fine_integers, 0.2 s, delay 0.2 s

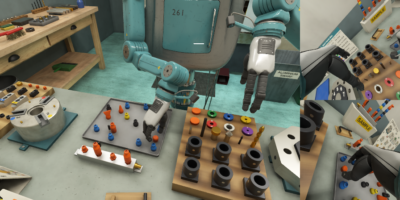R 447 -45 39, 0 0 -100, 86 -50 0, 22, tips 15 21 124, 15 73 125, 6 44 74. L 417 193 248, 0 0 -100, -100 0 0, 96, tips 15 12 123, 21 -106 124, 4 -106 125. Base. Camera 844 64 533, -74 -23 -63, -28 96 -2
44747,-4529,3919,27201,15649,29,2217,1532,2097,12397,1516,7263,12541,648,4366,7400,41734,19302,24782,-22221,22207,12,9600,1522,1198,12310,2118,-10566,12424,410,-10620,12530,0,0,0

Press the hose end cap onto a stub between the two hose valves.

44664,-4557,2178,27198,15658,20,1343,1537,2573,12397,1524,6439,12544,646,4374,7420,41724,19288,24802,-22220,22208,7,9600,1521,1198,12310,2118,-10566,12424,410,-10620,12530,4,0,0
